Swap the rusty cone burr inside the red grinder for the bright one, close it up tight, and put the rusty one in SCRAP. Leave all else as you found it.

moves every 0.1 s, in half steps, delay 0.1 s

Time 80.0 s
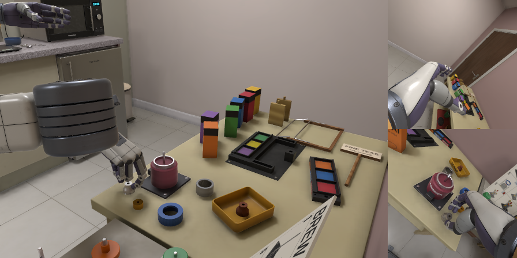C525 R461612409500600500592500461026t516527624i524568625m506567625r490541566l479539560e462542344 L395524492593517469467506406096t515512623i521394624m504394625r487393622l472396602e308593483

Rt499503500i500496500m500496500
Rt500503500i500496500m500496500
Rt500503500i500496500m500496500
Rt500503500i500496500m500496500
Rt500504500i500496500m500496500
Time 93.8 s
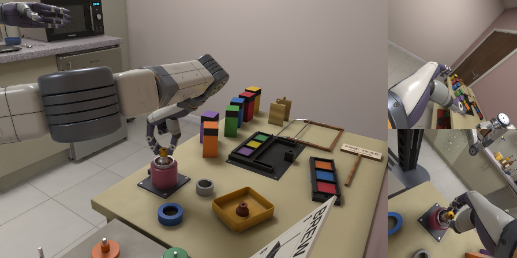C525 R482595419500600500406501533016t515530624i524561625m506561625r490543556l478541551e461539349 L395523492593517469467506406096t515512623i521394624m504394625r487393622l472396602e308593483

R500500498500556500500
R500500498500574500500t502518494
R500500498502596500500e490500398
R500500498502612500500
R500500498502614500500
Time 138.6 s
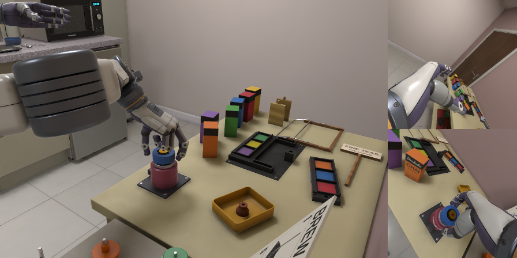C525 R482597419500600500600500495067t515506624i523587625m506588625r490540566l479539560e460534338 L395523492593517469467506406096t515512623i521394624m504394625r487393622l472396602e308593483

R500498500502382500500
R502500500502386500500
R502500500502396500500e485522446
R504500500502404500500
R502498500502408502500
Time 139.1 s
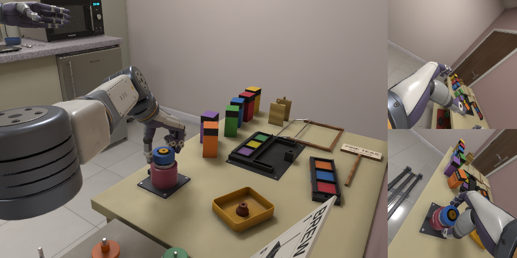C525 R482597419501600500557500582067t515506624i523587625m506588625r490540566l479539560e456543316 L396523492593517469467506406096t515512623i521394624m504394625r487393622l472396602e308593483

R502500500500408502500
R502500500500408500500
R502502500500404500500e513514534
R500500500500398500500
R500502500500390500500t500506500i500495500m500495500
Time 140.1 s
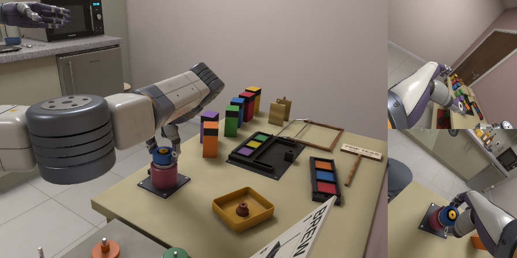C525 R482597419500600500414500552053t515513624i523580625m506581626r490540566l479539560e462547344 L396524492593517469467506406096t515512623i521394624m504394625r487393622l472396602e308593483

R500500500500462500500t500501500i501500500m500499500
R500500500498498500500t500508500i500497500m500496499r500500499l500500499
R500500498498534500500t500517498i499493499m500492498r500500497l500500497
R502500498500564498500t501523496i499489498m500490497l501500497
R500500498500586498500m500490497r500500497e494496408
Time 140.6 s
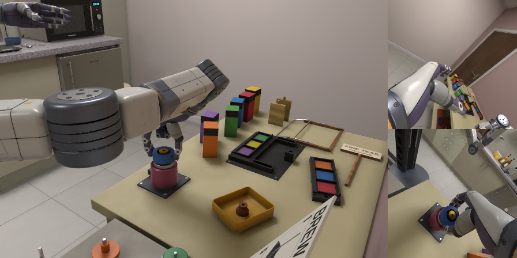C525 R482597419500600500410500543050t515514624i524579625m506579625r490540564l479539558e462547343 L396523492593517469467506406096t515512623i521394624m504394625r487393622l472396602e308593483

R500500500500604500500t502522496i499488498m500488497r500500497l501501497
R500500500500616500500m500487497
R500500500502616500500r500500497l500500498
R500500498502610500500r500500497l500500498
R500500500502604500500
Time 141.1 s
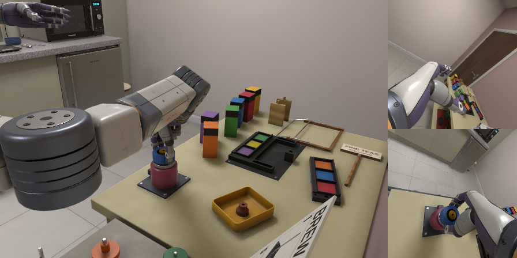C525 R482597419500600499464501593049t515515624i524578625m507579625r491540561l479540555e459547325 L395523492593517469467506406096t515512623i521394624m504394625r487393622l472396602e308593483

R500500500502598500500r499501497l500501498
R500500500502596498500e490494476
R500500500502596500500
R500500500500598500500t503522496r500501499l500501499
R500500500500604500500
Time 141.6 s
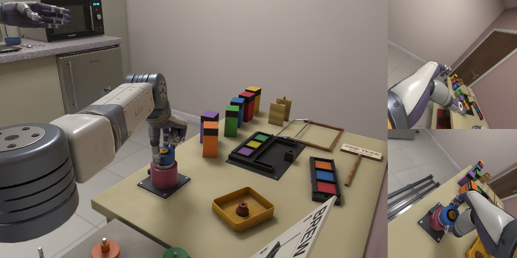C525 R482597419500600500549500587049t515515624i524578625m507579625r490541557l479540552e457547316 L395523492593517469467506406096t515512623i521394624m504394625r487393622l472396602e307593483

R500500500500608500500
R500500500500614500500r500501499e519472572
R500500500500620500500
R500500500498624500500
R500500500498626500500
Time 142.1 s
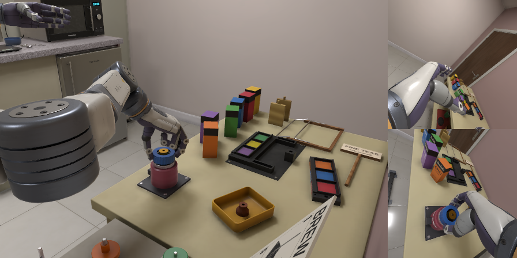C525 R482597419500600501599500516049t516515624i524578625m507579625r490542556l478541551e461542333 L396523492593517469467506406096t515512623i521394624m504394625r487393622l472396602e308593483

R500500500498626500500e506484616
R500500500498626500500e496474616
R500500500498624502500e486456610
R500500500498624502500e480456600
R500500500498616500500e476458586
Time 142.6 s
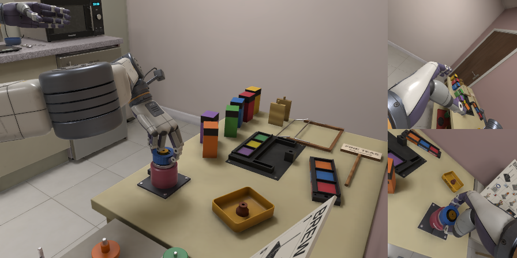C525 R482597419500600501567500426049t516514624i524578625m507578625r490542556l478541551e460535358 L395524492593517469467506406096t515512623i521394624m504394625r487393622l472396602e308593483

R500500500500604500500t501521496i498490499m500490498r500501500
R500498500500582500500t500509499i499496500m500495499
R500500500500560502500t500499500i500501500m500501500r500499500e491500530
R500500500500536502500t501498500i501503500m500502500r500499500
Rt501496500i500504500m500504500
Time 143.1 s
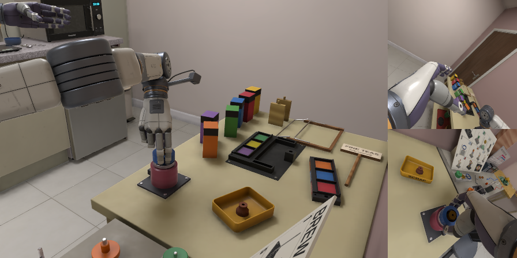C525 R482597419500600500503500400052t515512624i524579625m507580625r490542556l478541551e457533369 L396523492593517469467506406096t515512623i521394624m504394625r487393622l472396602e307593483

R500500500500504500500t501493500i500508500m500508500r500499502l500499502
Rt500494500r500499506l500498505
Rt499497500l500499504
R500500500500496500500m500501500
R500500502500482500500r500500502l500500502
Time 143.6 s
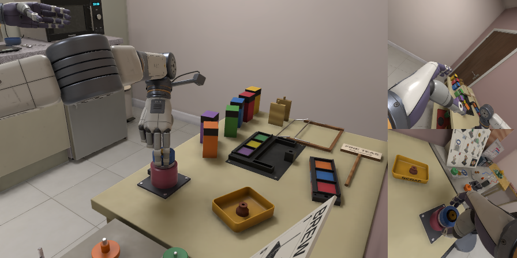C525 R482597419500600500499500400067t515506624i524587625m507588625r490541561l478540555e457533369 L396523492593517469467506406096t515512623i521394624m504394625r487393622l472396602e307593483

R500498500500462500500r500500502
R500500500500438500500
R500500498500418500500r500500502l501500502e505480460
R500500500500396500500
R500498500500382500500r500500502
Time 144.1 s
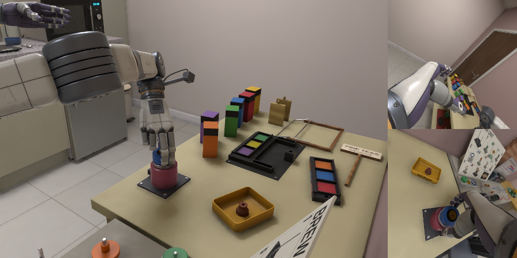C525 R483597419500600500534500406067t515506624i524587625m507588625r490541564l478539558e458531365 L396523492593517469467506406096t515512623i521394624m504394625r487393622l472396602e307593483

R498500500500376500500r500499501l500500501e510490408
R498500498500374500500e512514392
R498500500500376500500
R500500500500374500500
R502500500500374500500e496556376
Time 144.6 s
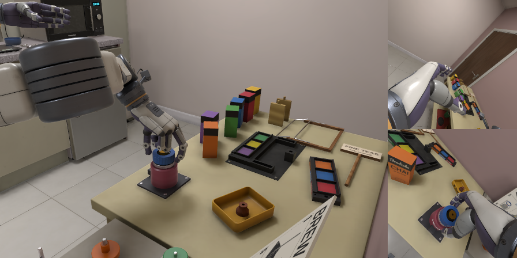C525 R482597419500600500599500486067t515506624i524587625m507588625r490540566l479539559e460533338 L395523492593517469467506406096t515512623i521394624m504394625r487393622l472396602e307593483

R502500498500376500500
R502500498502382500500
R502500500502388500500
R502500500502398500500
R502500500502404500500
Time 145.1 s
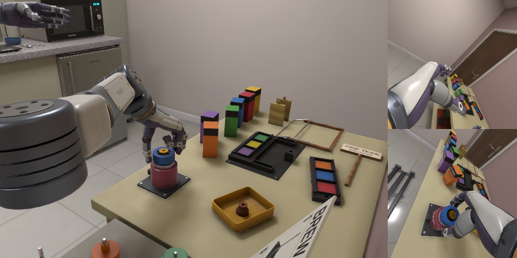C525 R482597419500600499573500568067t515506624i524587625m507588625r490540566l479539559e457543319 L396523492593517469467506406096t515512623i521394624m504394625r487393622l472396602e308593483

R502500498502410502500t500505500i500494500m500495500
R502500498500410502500e502498506
R502500500500410500500t500505500i500495500m500495500
R502498502500408500500t500504500i500495500m500495500e513506536
R502500502500408500500t500504500i500495500m500495500
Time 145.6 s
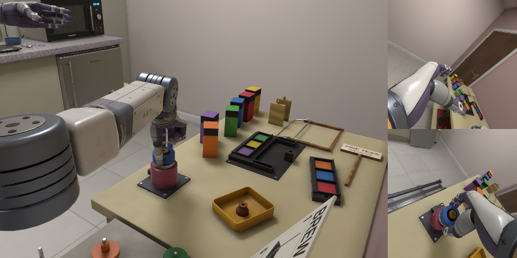C525 R482597419500600500507500600057t515510624i524582625m507583625r490540566l479539559e457544317 L396523492593517469467506406096t515512623i521394624m504394625r487393622l472396602e308593483

R500502500500416500500t500504500i500495500m500495500
R500500500502432500500t500501500i500499500m500499500
R498500500502458500500t500510499i499496500m500496499r500501499l500500499
R500500500500494500500t501518498i499492499m500492498r500500497l500500497
R500502498498530500500t501522496i499489498m499490497l501500497
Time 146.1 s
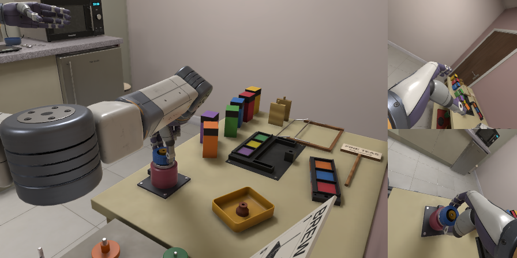C525 R482597419500600501449499586051t515513624i524579625m507579625r490540565l478539559e460546328 L396524492593517469467506406096t515512623i521394624m504394625r487393622l472396602e307593483

R500502498498562500500r500500497
R500502498500582500500t502523496i499488499m500489498r500500497l501501498
R500500500502590500500t502522496i499488499l500500498
R500500500502594500500r500500497l500500498
R500500500500594500500m499488497l500500498
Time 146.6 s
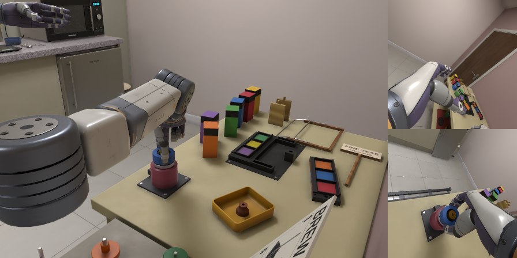C525 R482597419500600500494500600050t514514624i524579625m507579625r491540561l479540555e458547319 L395523492593517469467506406096t515512623i521394624m504394625r487393622l472396602e307593483

R500502500500594500500r500501497l500501498e494490488
R500502500500594500500
R500502500500600500500
R500502500500606500500r499501499l500501498
R500502500500614500500e519472572
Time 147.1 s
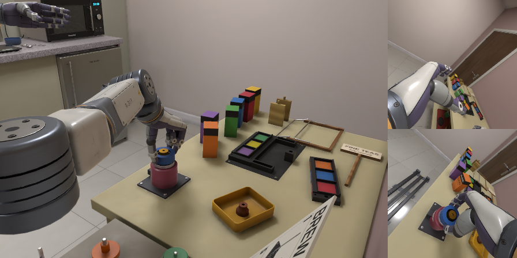C525 R482597419500600500564500577049t515514624i524579625m506579625r491541558l479541552e457545317 L395523492593517469467506406096t515512623i521394624m504394625r487393622l472396602e307593483

R500502500500620500500
R500500500500624500500r500501499e516460612
R500502500498626500500
R502500500498628502500
R500502502498630502500e500490616
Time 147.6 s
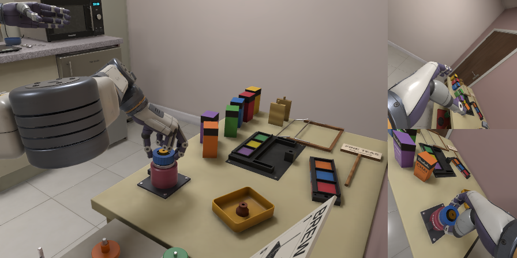C525 R482597419501600501600500492049t515514624i524578626m506578625r490542556l478542551e461538337 L395524492593517469467506406096t515512623i521394624m504394625r487393622l472396602e307593483

R500502500500630502500e490478612
R500502500500626502500e484472602
R500500500500618502500e480470588
R500500500500604500500t502522496m500491498r500501499e485488570
R500500500500584500500t501511499i499495499m500495499e487494550
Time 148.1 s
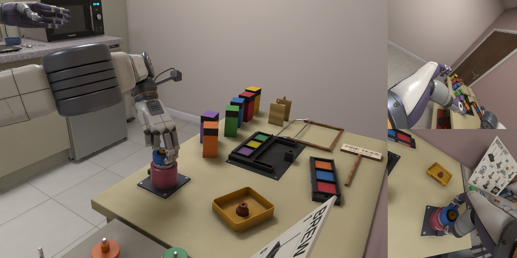C525 R482597419500600501545500411049t515514624i524578626m506578625r490542556l478542551e459534362 L395523492593517469467506406096t515512623i521394624m504394625r487393622l472396602e308593483

R500500500500562500500t500499500i500501500m500499500r500499500
R500500500500538502500t500498500i500502500m500502500r500499500
R500500500500518500500t500496500i500504500m500504500
Rt501493500i500509500m500509500r500499502l500499502
Rt501494500r500499506l500498505
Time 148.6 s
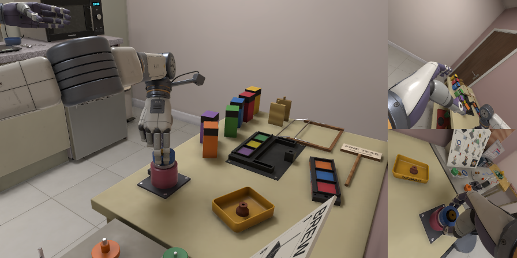C525 R482597419500600500499500400057t514510624i524581625m506581625r490542556l478542551e457534369 L396523492593517469467506406096t515512623i521394624m504394625r487393622l472396602e308593483

Rt500497500i500504500r500499505l500499504
R500500500500496500500m500501500l501499506
R500500500500484500500t500501500r500500502
R500500500500466500500r500500502l501499503
R500500500500442500500r500500502l500500502
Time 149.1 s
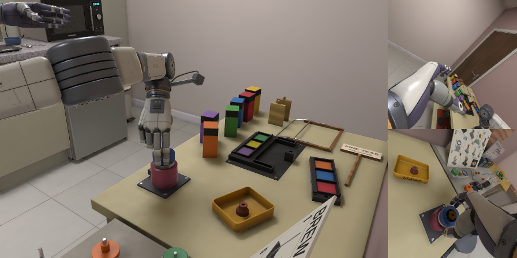C525 R482597419501600500505500400067t515506624i524587625m506588625r490541562l479539558e457533368 L396523492593517469467506406096t515512623i521394624m504394625r487393622l472396602e308593483

R500500500500420500500r500500502l500500501e505480462
R500500500500398500500r500500502
R500500500500384500500r500500502
R500500498500376500500e510492410
R500500500500374500500
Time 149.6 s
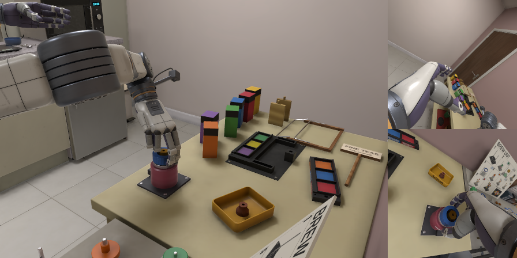C525 R482597419500600500564500423067t515506624i524587626m506588625r490540565l479539559e459530358 L395523492593517469467506406096t515512623i521394624m504394625r487393622l472396602e307593483

R500500500500374500500e508526384
R500500500500374500500
R500500498500374500500
R500500498500374500500
R500500498500382500500
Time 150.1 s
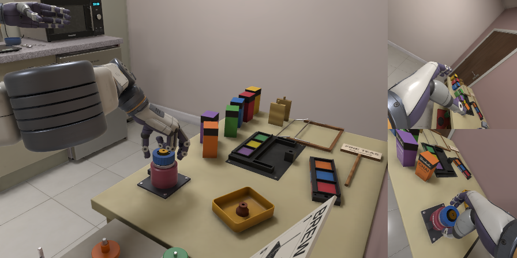C525 R482597419500600500599500514067t515506624i524587626m506588625r490541566l479539559e460536333 L396523492593517469467506406096t515512623i521394624m504394625r487393622l472396602e307593483

R502500500502390500500
R502500500502398500500e485522446
R504500500502404500500
R504500500502410502500t500505500i500496500m500495500
R502500500500410502500i500495500
